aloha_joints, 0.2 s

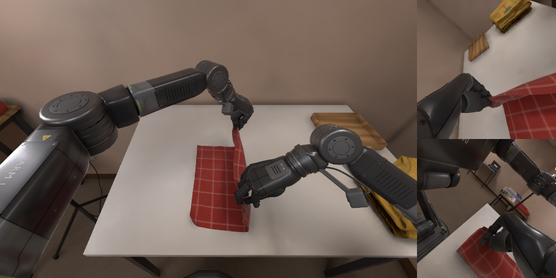R joints 46 53 -41 127 105 -75 -43, 300 -110 924, -5 21 -98, -22 95 21, 0, tips 9 59 117, 20 37 120, 4 67 125, -13 52 122, -27 54 109. L joints 93 5 -89 61 98 -56 -26, 576 -101 931, 10 6 -99, -23 97 4, 0, tips 14 -43 125, 21 -52 126, 4 -48 126, -12 -47 122, -27 -49 109. Torso joints 258. Base. Head 0 42. Camera 111 -2 1348, 69 0 -72, 0 -100 0
[1.627, 0.089, -1.558, 1.062, 1.703, -0.971, -0.454, 0.00, 0.014, -0.043, 0.125, 0.021, -0.052, 0.126, 0.004, -0.048, 0.126, -0.012, -0.047, 0.122, -0.027, -0.049, 0.109, 0.799, 0.924, -0.714, 2.215, 1.836, -1.301, -0.750, 0.00, 0.009, 0.059, 0.117, 0.020, 0.037, 0.120, 0.004, 0.067, 0.125, -0.013, 0.052, 0.122, -0.027, 0.054, 0.109, 0.258, 0.000, 0.000, 0.000, 0.000, 0.732]

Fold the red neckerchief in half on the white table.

[1.573, 0.182, -1.502, 1.127, 1.733, -0.919, -0.538, 0.00, 0.017, -0.065, 0.116, 0.020, -0.037, 0.120, 0.005, -0.042, 0.123, -0.012, -0.047, 0.122, -0.027, -0.049, 0.109, 0.894, 0.833, -0.793, 2.229, 1.717, -1.350, -0.608, 0.00, 0.020, 0.080, 0.103, 0.018, 0.027, 0.114, 0.004, 0.057, 0.121, -0.013, 0.052, 0.122, -0.027, 0.054, 0.109, 0.258, 0.000, 0.000, 0.000, -0.003, 0.731]
